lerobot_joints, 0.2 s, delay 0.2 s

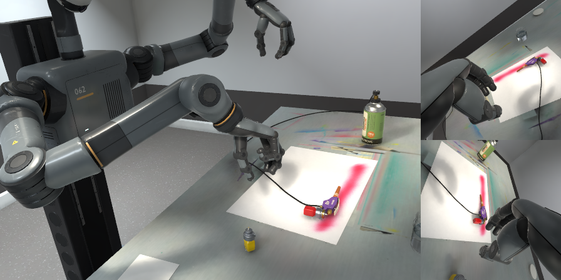R joints 60 46 -43 101 67 -70 -3, 646 -61 161, 17 -9 -98, 53 85 2, 32, tips 17 22 124, 26 71 124, 6 71 125, -13 40 67. L joints 64 76 -23 112 84 -102 51, 547 266 350, -12 -7 -99, -99 -5 12, 29, tips 17 -24 124, 26 -70 125, 6 -70 125, -15 -71 121. Torso joints 520. Camera 937 -700 545, -50 77 -40, 86 50 -9
{"right_j1.pos": 60.2, "right_j2.pos": 46.2, "right_j3.pos": -43.3, "right_j4.pos": 101.0, "right_j5.pos": 66.9, "right_j6.pos": -70.1, "right_j7.pos": -2.7, "right_grip.pos": 34, "right_thumb_x.pos": 17.0, "right_thumb_y.pos": 22.4, "right_thumb_z.pos": 123.8, "right_index_x.pos": 25.7, "right_index_y.pos": 71.1, "right_index_z.pos": 124.4, "right_middle_x.pos": 5.6, "right_middle_y.pos": 71.2, "right_middle_z.pos": 124.6, "right_ring_x.pos": -13.1, "right_ring_y.pos": 40.2, "right_ring_z.pos": 66.7, "left_j1.pos": 64.0, "left_j2.pos": 76.4, "left_j3.pos": -22.9, "left_j4.pos": 112.0, "left_j5.pos": 83.7, "left_j6.pos": -101.8, "left_j7.pos": 50.5, "left_grip.pos": 31, "left_thumb_x.pos": 16.8, "left_thumb_y.pos": -23.8, "left_thumb_z.pos": 123.6, "left_index_x.pos": 25.6, "left_index_y.pos": -69.5, "left_index_z.pos": 124.7, "left_middle_x.pos": 5.6, "left_middle_y.pos": -70.0, "left_middle_z.pos": 124.6, "left_ring_x.pos": -14.7, "left_ring_y.pos": -71.2, "left_ring_z.pos": 121.1, "t1.pos": 520.0}

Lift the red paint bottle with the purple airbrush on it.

{"right_j1.pos": 64.7, "right_j2.pos": 36.4, "right_j3.pos": -47.6, "right_j4.pos": 86.2, "right_j5.pos": 73.0, "right_j6.pos": -65.8, "right_j7.pos": -25.6, "right_grip.pos": 34, "right_thumb_x.pos": 17.0, "right_thumb_y.pos": 21.9, "right_thumb_z.pos": 123.9, "right_index_x.pos": 25.7, "right_index_y.pos": 71.1, "right_index_z.pos": 124.5, "right_middle_x.pos": 5.6, "right_middle_y.pos": 71.5, "right_middle_z.pos": 124.7, "right_ring_x.pos": -13.1, "right_ring_y.pos": 40.5, "right_ring_z.pos": 66.9, "left_j1.pos": 64.9, "left_j2.pos": 74.8, "left_j3.pos": -24.1, "left_j4.pos": 110.3, "left_j5.pos": 84.0, "left_j6.pos": -102.8, "left_j7.pos": 51.7, "left_grip.pos": 32, "left_thumb_x.pos": 16.7, "left_thumb_y.pos": -22.6, "left_thumb_z.pos": 123.7, "left_index_x.pos": 25.3, "left_index_y.pos": -70.2, "left_index_z.pos": 124.7, "left_middle_x.pos": 5.6, "left_middle_y.pos": -70.2, "left_middle_z.pos": 124.7, "left_ring_x.pos": -15.1, "left_ring_y.pos": -71.4, "left_ring_z.pos": 121.2, "t1.pos": 520.0}
